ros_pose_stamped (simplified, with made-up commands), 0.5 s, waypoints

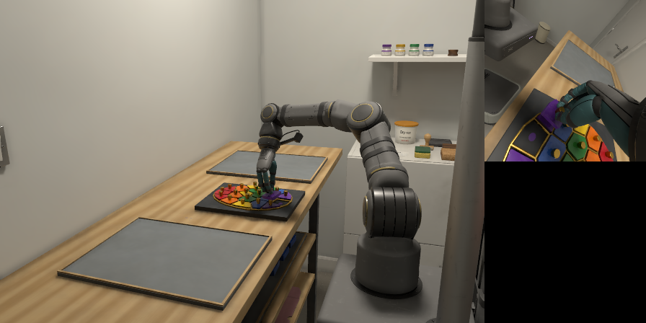R 399 -244 76, -16 -6 -99, 23 97 -9, 3, tips 13 33 104, 21 51 105, 5 45 105. Base. Camera 37 919 512, 34 -90 -28, -94 -35 -2
pose: {position: {x: 0.3988, y: -0.2442, z: 0.0756}, orientation: {x: -0.121, y: -0.989, z: 0.039, w: 0.074}}
gripper: {position: 0.0025}
thumb: {thumb_x: 0.0128, thumb_y: 0.0325, thumb_z: 0.1041}
index: {index_x: 0.0205, index_y: 0.0507, index_z: 0.1051}
middle: {middle_x: 0.0051, middle_y: 0.0446, middle_z: 0.1051}
base: {forward: 0.0000, left: 0.0000, turn_left: 0.000}

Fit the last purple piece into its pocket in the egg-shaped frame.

pose: {position: {x: 0.3810, y: -0.2838, z: 0.0553}, orientation: {x: -0.050, y: -0.994, z: 0.039, w: 0.091}}
gripper: {position: 0.0000}
thumb: {thumb_x: 0.0138, thumb_y: 0.0405, thumb_z: 0.1011}
index: {index_x: 0.0185, index_y: 0.0427, index_z: 0.1031}
middle: {middle_x: 0.0046, middle_y: 0.0421, middle_z: 0.1037}
base: {forward: 0.0000, left: 0.0001, turn_left: 0.000}
